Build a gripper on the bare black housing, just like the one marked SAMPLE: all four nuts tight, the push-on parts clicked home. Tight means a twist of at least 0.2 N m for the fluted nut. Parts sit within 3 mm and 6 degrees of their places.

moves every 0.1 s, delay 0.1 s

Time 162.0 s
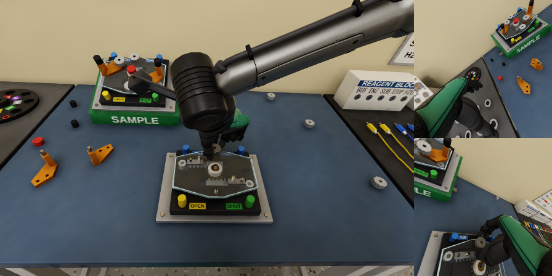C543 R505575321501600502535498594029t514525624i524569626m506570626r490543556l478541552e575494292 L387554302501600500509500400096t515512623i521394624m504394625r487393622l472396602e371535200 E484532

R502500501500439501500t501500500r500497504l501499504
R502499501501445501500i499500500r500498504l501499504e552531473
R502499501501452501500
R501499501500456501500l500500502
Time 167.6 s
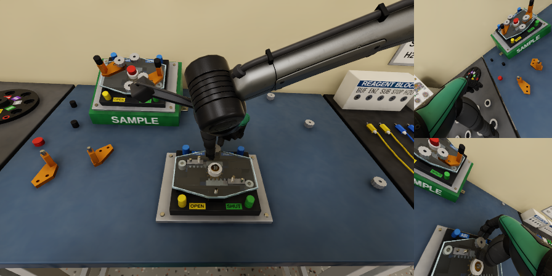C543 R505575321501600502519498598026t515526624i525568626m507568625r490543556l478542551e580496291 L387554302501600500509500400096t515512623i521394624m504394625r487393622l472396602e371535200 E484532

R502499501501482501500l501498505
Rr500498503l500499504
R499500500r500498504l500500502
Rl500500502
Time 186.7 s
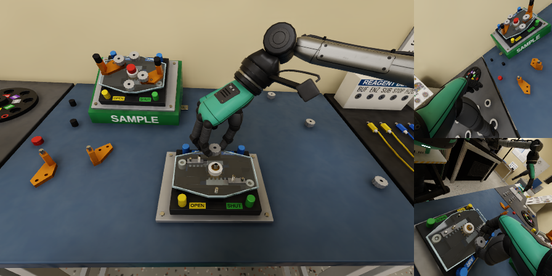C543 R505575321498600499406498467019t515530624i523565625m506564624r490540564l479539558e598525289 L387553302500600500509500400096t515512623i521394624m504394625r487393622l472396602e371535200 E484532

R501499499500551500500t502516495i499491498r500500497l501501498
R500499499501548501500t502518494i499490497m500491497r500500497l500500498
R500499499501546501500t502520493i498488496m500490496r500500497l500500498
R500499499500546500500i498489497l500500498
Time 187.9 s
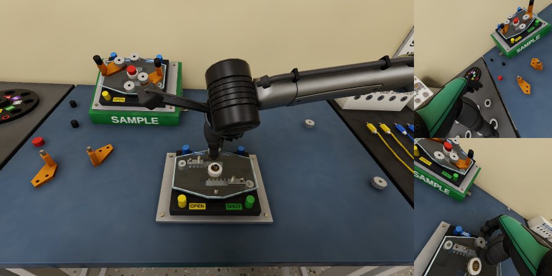C543 R505576321499600502527498596019t514530624i524564625m506564625r490542556l478541551e587516296 L387554302500600500509500400096t515512623i521394624m504394625r487393622l472396602e371535200 E484532

R499499500500564498500t503510498i499495499m500496499e433452504
R500499500499564498500e437451493
R500499500499564499500e448466491
R500498501499560499500t502509498e459480492
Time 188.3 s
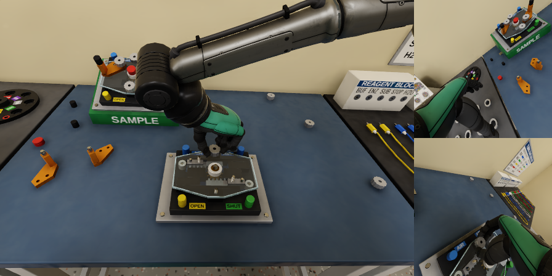C543 R505576321503600502592497539019t515529624i524564625m506564625r490543556l478542551e561500299 L387554302500600500509500400096t515512623i521394624m504394625r487393622l472396602e371535200 E484532

R500499501500539499500t502508498i499496499m501497499
R500499500499517500500t502506498i499497499
Rt503505499m500498499r500500501
R501499500499500500500m500498499r500499501l500500501
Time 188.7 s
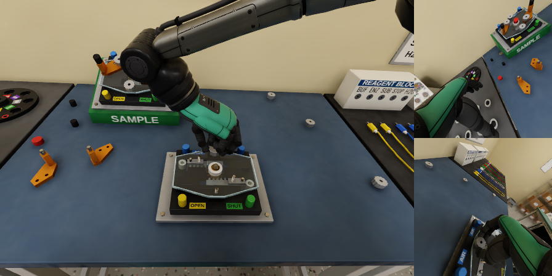C543 R505575321504600501600496493020t514529624i523564625m507564625r490543556l478542551e551495297 L387553302500600500509500400096t515512623i521394624m504394625r487393622l472396602e371535200 E484532

R500499500t502504499i500498499
R500499500500498500500t500502500i500499500m500499500r500500499
R500499500500494500500t499500500i500501500m500501500r500501499l500500499e499496498
R500499500500484500500t500499500i500501500m500501500
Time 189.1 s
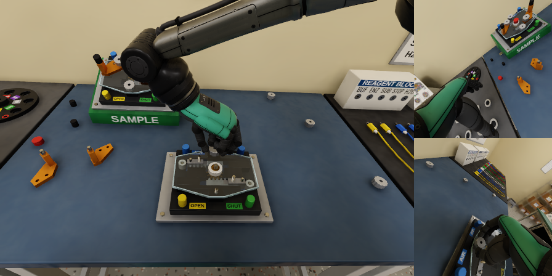C543 R505575321504600500600496495021t514528624i524565625m506564625r490543556l478541552e551496297 L387554302500600500509500400096t515512623i521394624m504394625r487393622l472396602e371535200 E484532

R499500499500472500500t500498500i500502500m500502500
R500500499500456500500t500498500i500503500m500503500e516490493
R500500499500444500500t500497500i500503500m500503500
R501499499500439500500m500503500r500499501l501500501e539489488
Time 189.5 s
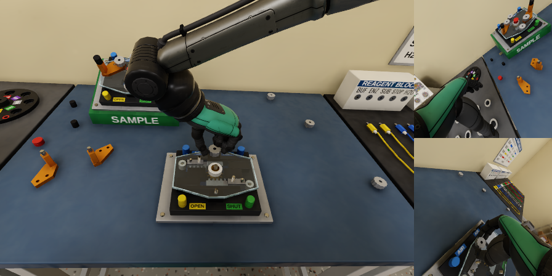C543 R505576321503600501591496542026t514526624i523567625m506567626r490543556l478541551e554493296 L387554302501600500509500400096t515512623i521394624m504394625r487393622l472396602e371535200 E484532

R501500498500437500500r500498503l501498503e552501490
R501500498500437500500t501500500r500496504l501498505e564515491
R501500499500437500500t501500500r500498506l500499503e574531489
R501499500500438501500l500501504e576543483
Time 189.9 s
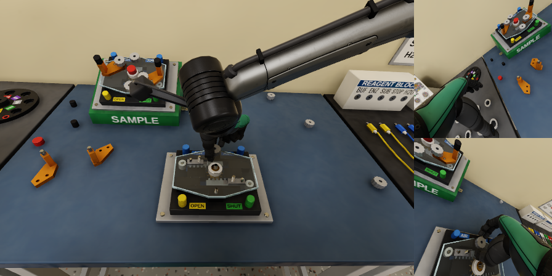C543 R505576321502600502525497597030t514524624i524569625m506570626r490540560l478539555e574493292 L387554302501600500509500400096t515512623i521394624m504394625r487393622l472396602e371535200 E484532

R502500500500440501500l500500503
R502500500500445501500r500500502l500500503
R502500501501450501500r500500502
R501500501500454501500r500500502
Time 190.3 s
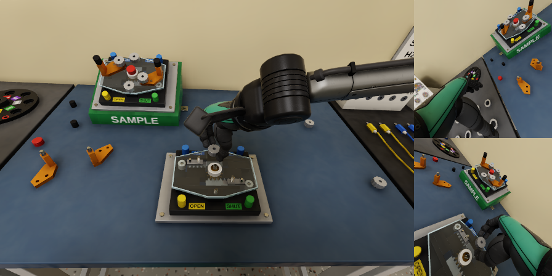C543 R505576320500600502446498584030t515524624i524569625m506570626r490540564l478540558e599508283 L387554302500600500509500400096t515512623i521394624m504394625r487393622l472396602e370535200 E484532

R501500502500456501500r500500502l501500501
R501500502499458501500e507520499
R501500502499458501500l501499501e502526507
R501500501499455500500e494528514 Le500501500
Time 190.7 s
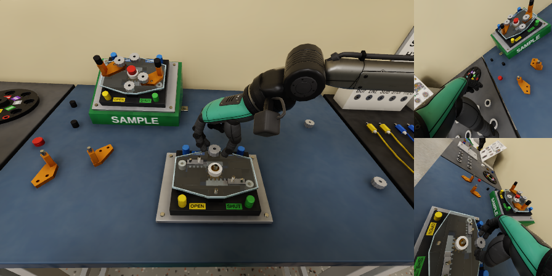C543 R505576321498600502407498538030t515524624i524569625m506570626r490540566l479540559e606517279 L387554302500600500509500400096t515512623i521394624m504394625r487393622l472396602e371535200 E484532

R501501501499453500500e485523520
R500500501498448500500
R500500501498443500500
R499500500498453501500
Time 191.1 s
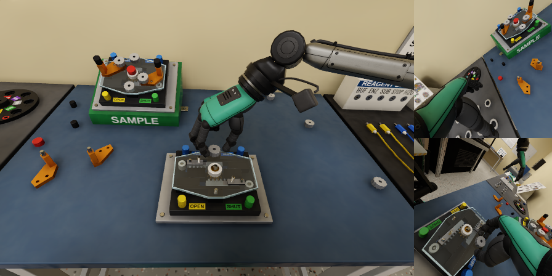C543 R505576321499600500405498470030t515524624i524569625m506570626r490540566l479539560e601525286 L387554302500600500509500400096t515512623i521394624m504394625r487393622l472396602e371535200 E484532

R499499500499476501500
hold
hold
R500500499
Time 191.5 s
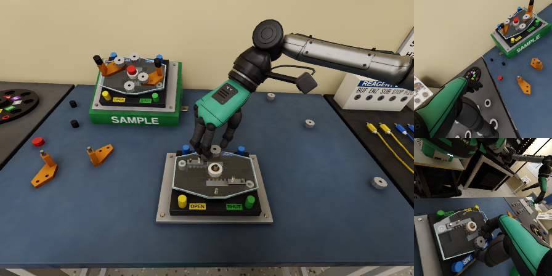C543 R505576321498600498419497442030t515524624i524569625m506570626r490540566l479539560e594527293 L387554302500600500509500400096t515512623i521394624m504394625r487393622l472396602e371535200 E484532

hold
Rt500504500i500498500m500496500
Rt500505500i500496500m500494500
R500499499500502500500
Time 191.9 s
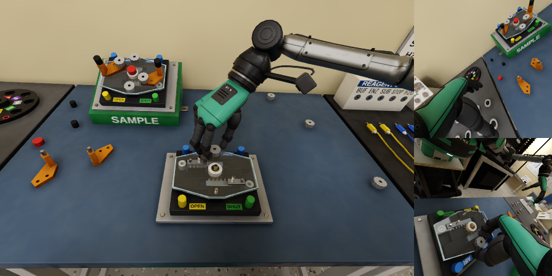C543 R505576321498600498419497442026t515526624i524568625m506568626r490540566l479539560e593527293 L387554302500600500509500400096t515512623i521394624m504394625r487393622l472396602e371535200 E484532

R500499499500505500500t500504499i500499500m500498499
R500500500500508500500t501512496i499496498m500495497r500500498l500500498
R501500500500516500500t501512497i499496499r500500497
R501499500500525500500m500495498l501500497
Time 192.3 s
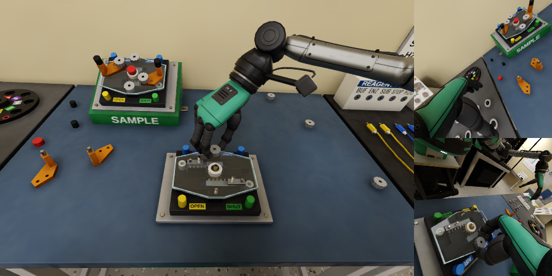C543 R505576321498600498414497449020t515530624i523565625m506565625r490540565l479539559e595527292 L387554302500600500509500400096t515512623i521394624m504394625r487393622l472396602e371535200 E484532

R501499499500539500500t502516495i499493498m500492497r500500497e524496479
R500500499500549500500i499492498r500500497l501500497
R500499499500551501500t502516495i499491498m499491497r500500497
R500499499501547501500t503517495m499490497r500500497l500500498
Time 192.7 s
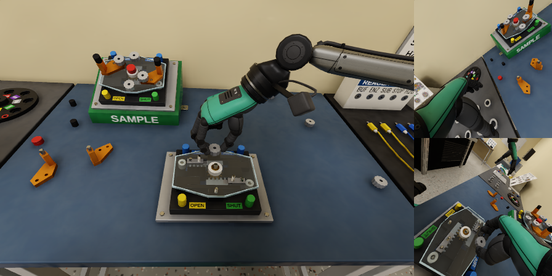C543 R505575321498600499400498503019t514531624i524565625m507565625r491540561l480539555e603525284 L387553302501600500509500400096t515512623i521394624m504394625r487393622l472396602e371535200 E484532

R500499499501545500500t503519494i499490497r500500497l500500498e509493489
R500499499500546500500t503518494l500500498
R499500499500547500500t502516495i499492497m500492497r499501498l500501498
R499500500500549500500t502512497i498494499m500494498
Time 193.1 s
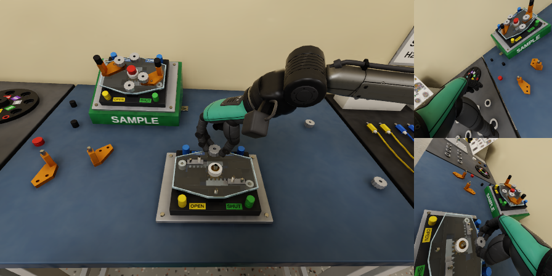C543 R505576321498600501422498563018t515531624i524564625m506564625r491539558l479539553e607524280 L387554302500600500509500400096t515512623i521394624m504394625r487393622l472396602e371535200 E484532

R499499500500552500500t502511497i498495499l500501499
R498499500500556500500t503511497m500495498r500501499l500501499
R498499500500560500500t502510497i499495498m500496498e446483538
R498499500500563499500t502509498i500496499m500496499r500502499l500501499
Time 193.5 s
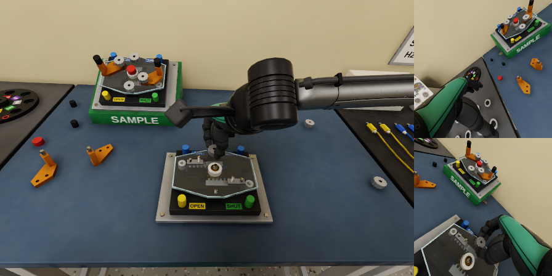C543 R505576321498600502485498599019t514530624i523565625m506564625r490541557l478541552e598520289 L387554302500600500509500400096t515512623i521394624m504394625r487393622l472396602e371535200 E484532

R499500500500564498500t502508498e433477530
R499500500500564498500t503510498e431463517 Le500499500
R499499500500564498500r500501499e432451503
R499499500499564498500t503509498e438454494
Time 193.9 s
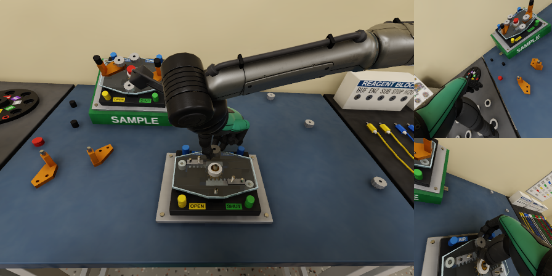C543 R505576321501600503567497574019t514530624i524564625m506564625r490542556l478541551e573510300 L387554302500600500509500400096t515512623i521394624m504394625r487393622l472396602e371535200 E484532

R500499501499564499500t503508498i499497499m500497499e447466491
R501499502499559499500t502506498e461481493
R501499501499537500500i499498499m500498499r500500501l500500501
R500499500499515500500
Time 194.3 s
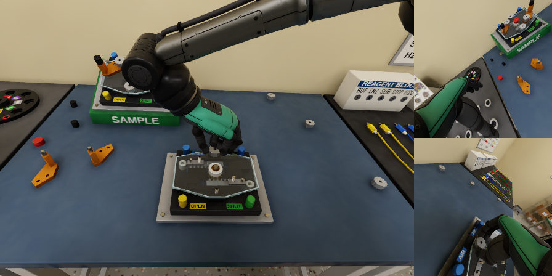C543 R505576322504600501600496500020t514529624i524564625m506564625r490543556l478541551e553496298 L387554302500600500509500400096t515512623i521394624m504394625r487393622l472396602e371535200 E484532

Rt503509498i500498499m500497499
Rt503514496i499495499m500495498
R500499500499499500500t502511497i499496499m500496498
R500499500499497500500t501503500i500499500m500499500
R500499499499494500500t500499500i500501500m500501500
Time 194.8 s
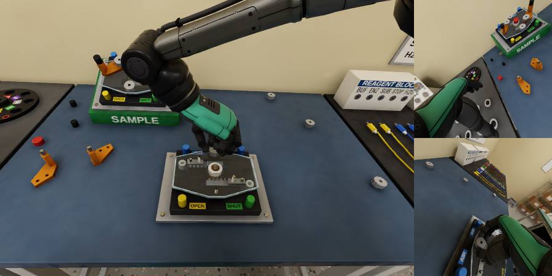C543 R505576322504600501600497494019t514529624i523564625m506564625r490543557l478542552e551496298 L387554302500600500509500400096t515512623i521394624m504394625r487393622l472396602e371535200 E484532

R500500499499486500500t500498500i500502500m500502500
R499500499499475500500t500498500i500503500m500503500e505492495
R499500499500459500500t500498500i500503500m500503500
R500500498500445500500t500498500i500501500
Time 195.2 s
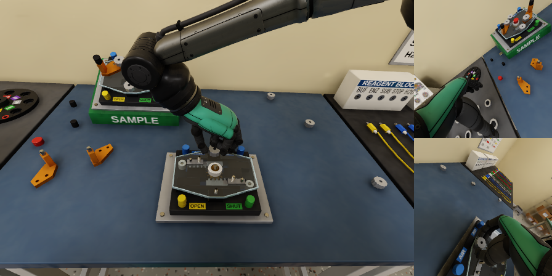C543 R505576321503600501599497514024t514527624i523566625m506567625r490543557l478542552e552495297 L387554302500600500509500400096t515512623i521394624m504394625r487393622l472396602e371535200 E484532

R501500498500438500500i500501500m500502500r500499502l500500501e537490489
R502500499500437500500r500500504l501498505
R501499499500437500500t501499500i500501500r500499504l500499503e560510489
R501500499500437500500r500497504l501497504e572530489
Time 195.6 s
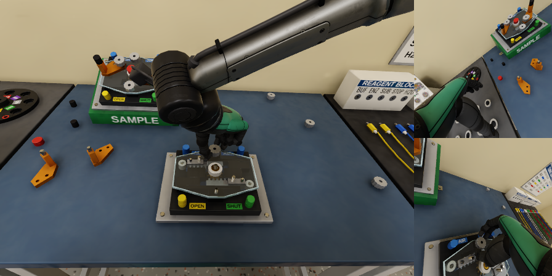C543 R505576321502600502557497582028t514525624i523568625m506569625r490542559l478541553e567491293 L387554302501600500509500400096t515512623i521394624m504394625r487393622l472396602e371535200 E484532

R502500500500438500500r500498504l501498503
R502500500501439500500r500499505l501499503
R501499500501444501500
R501499500500450501500
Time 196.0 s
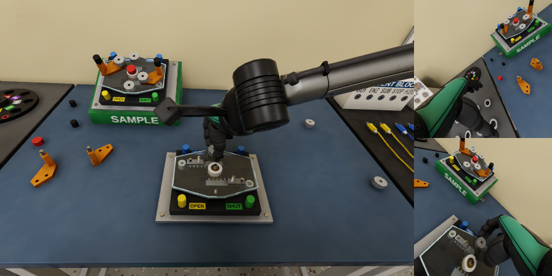C543 R505576321500600502473498596029t515525624i523569625m506570625r490540564l479538558e594503286 L387554302501600500509500400096t515512623i521394624m504394625r487393622l472396602e371535200 E484532

R501500501499454501500i500501500l500501501
R501500502500457501500e516522491
R501500503500459501500e511526498
R502500502499459501500e504529506
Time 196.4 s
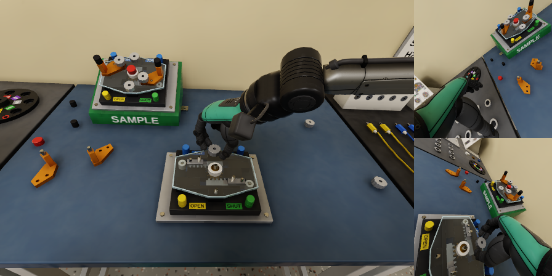C543 R505576321499600502419498558029t515525624i523569625m506570625r490540566l479539559e605513279 L387554302500600500509500400096t515512623i521394624m504394625r487393622l472396602e371535200 E484532

R502501502499457500500e496527512 Le500500499
R501500501499455500500e489524517
R500501501498450500500
R500500501498443500500
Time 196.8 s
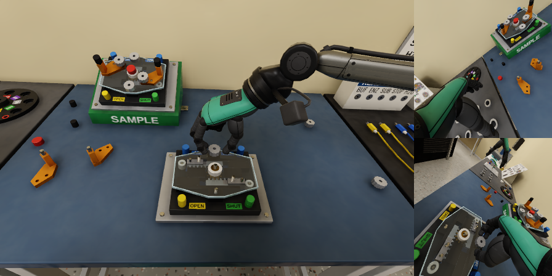C543 R505576321498600501400498502030t515525624i523570625m506570625r490540566l479539559e604524283 L387554302500600500509500400096t515512623i521394624m504394625r487393622l472396602e371535200 E484532

R499499501499453501500
R499499500499476501500
hold
hold
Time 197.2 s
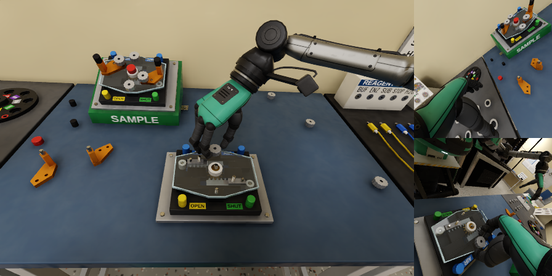C543 R505576321498600498416497445030t515525624i523570625m506570625r490540566l479539559e595527292 L387554302500600500509500400096t515512623i521394624m504394625r487393622l472396602e371535200 E484532

hold
hold
Rt500503500i500498500m500497500
R500500500500502500500t500504500i500497500m500495500
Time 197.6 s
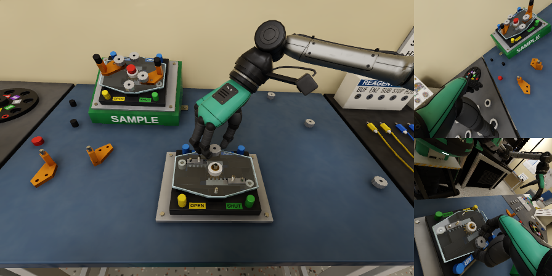C543 R505576321498600498416497445029t515525624i523570625m506569625r490540566l479539559e594527292 L387553302500600500509500400096t515512623i521394624m504394625r487393622l472396602e371535200 E484532

R500500499500504500500t500504500m500495500
R500500499500507500500t500503500i500497500
R500499499500512500500t500499500i500501500m500499499
R500499500500519500500t501509498i500497500m500495498r500500498l500500499
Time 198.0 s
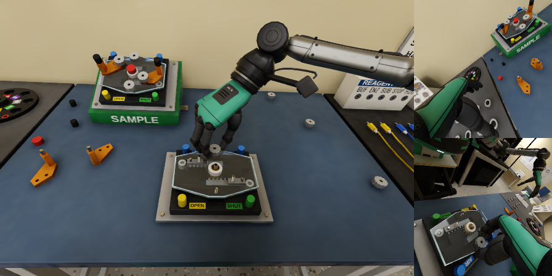C543 R505576321498600498413497452022t515528624i523566625m506565626r490540566l479539559e596527292 L387553302500600500509500400096t515512623i521394624m504394625r487393622l472396602e371535200 E484532

R501500500500533500500t501514496i499495499m500493497r500500497l500500497e520495482
R501500499501546500500t501512497m500494498l501500497
R501499498501551500500t501513496i499494498m500492497r500500497
R500499498500548501500t501514496i499493498r500500497l501501498
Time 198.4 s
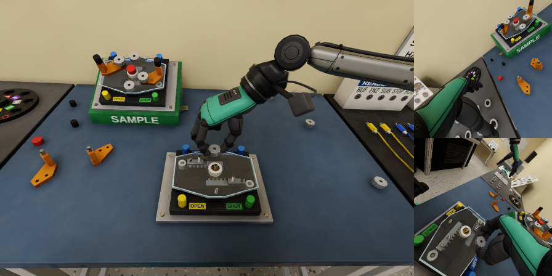C543 R505576321498600500400498500020t515530624i523566625m506564625r490540563l479539557e603525285 L387554302500600500509500400096t515512623i521394624m504394625r487393622l472396602e371535200 E484532

R500500499500546501500t502516495i499492498m500490497r500500497l500500498
R500500499500546500500t503518494m499490496r500500497l500500498
R499499499501546500500t503519494i499491498m499489496r500500497l500500498
R499499499501548499500t503517494m499490496l500501498
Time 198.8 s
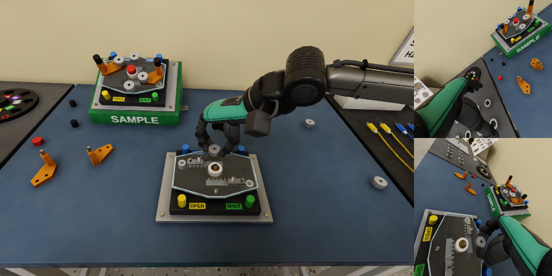C543 R505576321498600501421498561019t515531624i523566625m506564625r491540560l479540554e608525280 L387554302500600500509500400096t515512623i521394624m504394625r487393622l472396602e371535200 E484532

R499499499501552499500t503516495i499492498m500491497r500501498l500501498
R498499500500556500500t502514496i499493498m500492497l500501498e461483533
R498499500500559500500t502513496i499494498r499501499
R499499500501562499500t502512496m500493497r499501499l500501499e438482537
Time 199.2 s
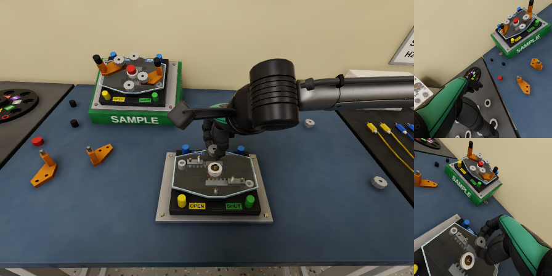C543 R505576321498600502483498598019t515530624i523565625m506564625r491541557l479541552e599521288 L387554302500600500509500400096t515512623i521394624m504394625r487393622l472396602e370535200 E484532

R498500500500564498500t502511497i499495499m500494498e433485533
R498499500500564498500i499496499r500501499e432471521 Le500502502
R498500500500563498500t502514496i499495498r500502499e436459508
R499498501500563498500m500493497e438452496
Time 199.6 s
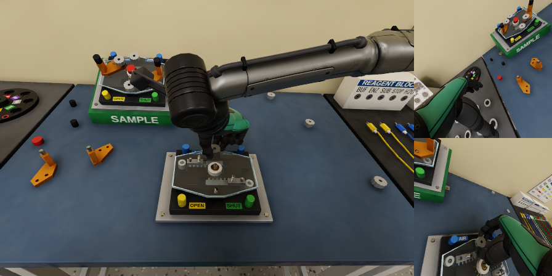C543 R505576321501600502565498576019t514530624i523565625m506564625r490542556l478542551e574513301 L387554302500600500509500400096t515512623i521394624m504394625r487393622l472396602e371535200 E484532

R500499501500564499500t504514496e444457489
R500498501500560499500t505516496i499494499m500491497e454469488
R500497502500539499500t507518495i499493498m500492497e472482491
R500498502499517500500i499492498
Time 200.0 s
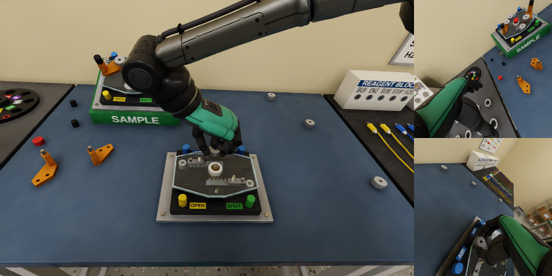C543 R505576321504600501600496502018t512530624i523565625m506563625r490543556l478542551e553496298 L387554302500600500509500400096t515512623i521394624m504394625r487393622l472396602e371535200 E484532

Rt507516495i499493498
Rt508514496i499494498m500493497
Rt508512497i499495499
Rt508511497i499496499m499494498
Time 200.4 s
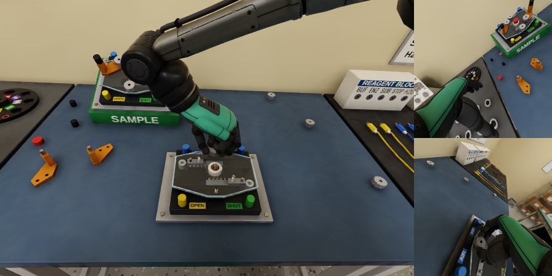C543 R505576321503600501600497495018t512530624i523565625m506563625r490543556l478542551e550495297 L387554302500600500509500400096t515512623i521394624m504394625r487393622l472396602e371535200 E484532

Rt508511497
Rt508511497m500495498
Rt508510497i499496499
Rt503508498i500497499m500496498
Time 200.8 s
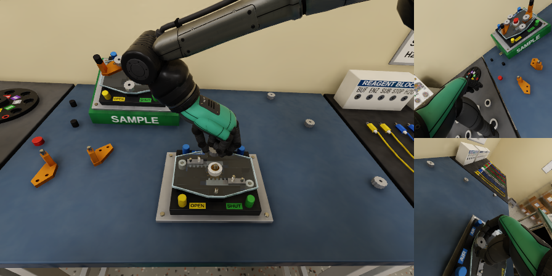C543 R505576321503600501600497495019t516530624i523565625m506563625r490543556l478542551e550495297 L387554302500600500509500400096t515512623i521394624m504394625r487393622l472396602e371535200 E484532

R500499501500498499500t499503500i500499500m500499500
R500499502500493499500t498500500i500501500m499500500
R500500501500479500500t498499500i500502500m500501500
R500500500499465500500t499498500i500502500m500502500e511490494
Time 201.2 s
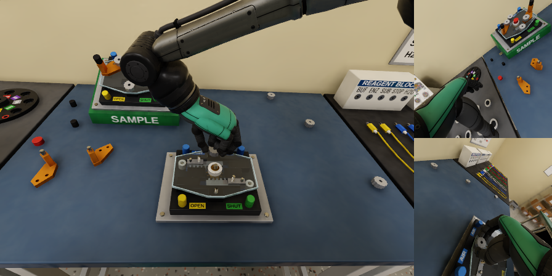C543 R505576322504600501600496502022t515528624i523566625m505565626r490543556l478542551e550495297 L387554302500600500509500400096t515512623i521394624m504394625r487393622l472396602e371535200 E484532

R499500499499451500500t499498499i500503500m500502499
R499500498500442500500t500498499m500502499
R500500498500438500500t500498500i499500500m500501500
R501500498500441500500i500499500m500502500r500500501l500500501e552505492
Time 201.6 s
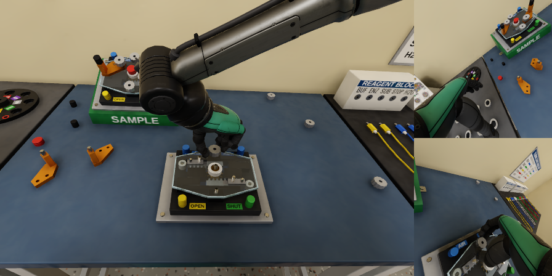C543 R505577321502600502574497567027t515526624i523569625m505567625r490543556l478542551e558491294 L387554302501600500509500400096t515512623i521394624m504394625r487393622l472396602e371535200 E484532

R501499499501461500500i501500500r500498503l501498503
R501499499501484500500m501501500r500498506l501497503
Rm501501500r500499504l501497504
Ri500501500r500500502l500499505
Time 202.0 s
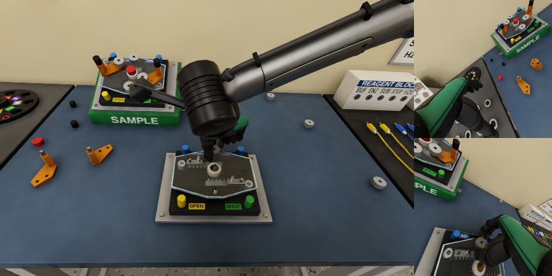C543 R505576321502600503537497593029t515525624i524568625m506569625r490541560l479539554e572492292 L387554302500600500509500400096t515512623i521394624m504394625r487393622l472396602e370535200 E484532

Rt500503500i500499500m500498500r500499505l500500505
Rt500505500i500494500m500496500
Ri500492500m500496500
R500500500500501500500t500504500i500496500m500495500
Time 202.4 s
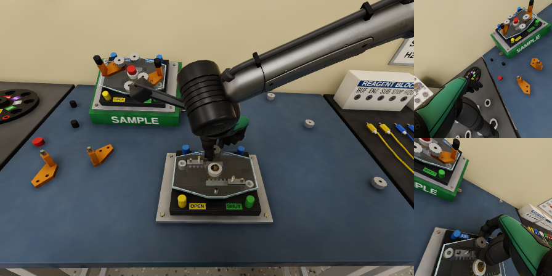C543 R505576321502600503537497593023t515528624i524565625m506567625r490540565l479539559e572493292 L387554302500600500509500400096t515512623i521394624m504394625r487393622l472396602e371535200 E484532

R499500500500502500500t500499500i500502500m500495500
R500500500500503500500t501508498i499496499m500497499
R500500500500505500500t503525491i498487496m499490495r500501498l500501498
R500500500500514500500t505538483i497481493m499483491r500500497l501500497
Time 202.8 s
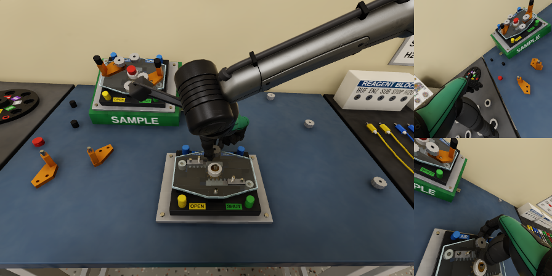C543 R505577321502600503540497592020t515529624i524564625m506565625r490540566l479539559e572493292 L387554302500600500509500400096t515512623i521394624m504394625r487393622l472396602e371535200 E484532

R500500500500524500500t504532487i497485495m499485493r500500497l501501497
R500499500500529500500t504532487m500485493r500500497l501501497
R500499500500531500500t506533485i497485494m500483492r500500497
R501500500500531500500t507530487i498486495m500485493r500500497l500500498
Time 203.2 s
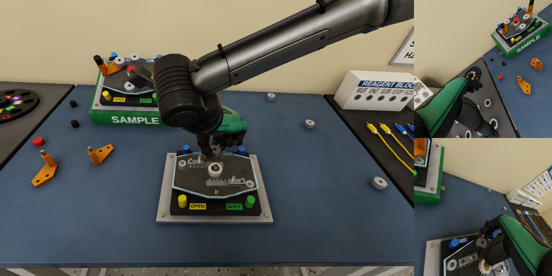C543 R505577321502600503567496574017t512531624i524562625m506565625r490540562l479540556e565493294 L387554302500600500509500400096t515512623i521394624m504394625r487393622l472396602e371535200 E484532

R501499500500531500500t509532485i497485494m499483492r500500497l500500498e479502504
R501499499500530500500t510534484i497485494m499482492l500500498
R501499500500531500500t511534484i497484494r500501497l500501498
R502499500499531500500t511533485l500501498
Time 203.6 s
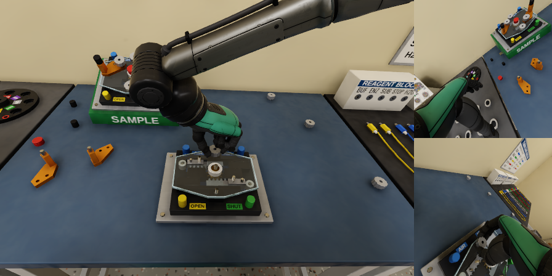C543 R505576322503600502592496538016t510532623i524561625m506565625r490540559l479540553e557494296 L387554302500600500509500400096t515512623i521394624m504394625r487393622l472396602e371535200 E484532

R502499500500529500500t512532486i496485495
R502499499500519500500t513530487i496487495m499483492r499501499l500501499
Rt514529488i496488495m499484493
Rt514527489i497489495m499485493r500502499
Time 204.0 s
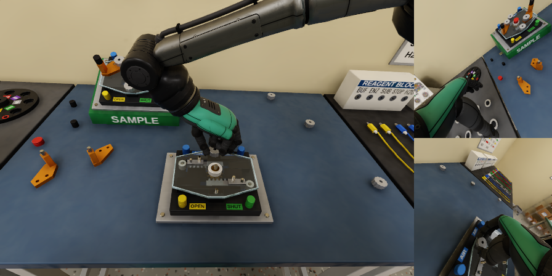C543 R505576322504600501600496506016t509531623i525561625m506565625r490541556l478542551e553497298 L387554302500600500509500400096t515512623i521394624m504394625r487393622l472396602e371535200 E484532

Rt514526490i497489496m500486494
Rt514525490m500487494
Rt513527489i497488496m500486494
hold
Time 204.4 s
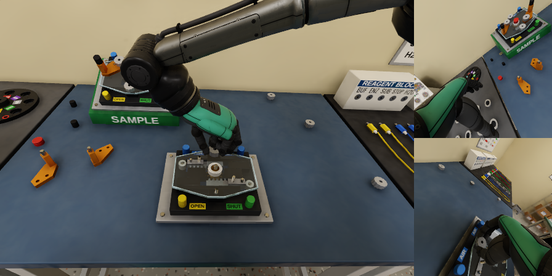C543 R505576322504600501600496506017t512531624i525562625m506565625r490543556l478542551e553498299 L387554302500600500509500400096t515512623i521394624m504394625r487393622l472396602e371535200 E484532

Rt512528488i496486494
Rt512529488m499485494
Rt511527489i497487495m499486494
R501500500500499500500t505513497i499494499m499494498
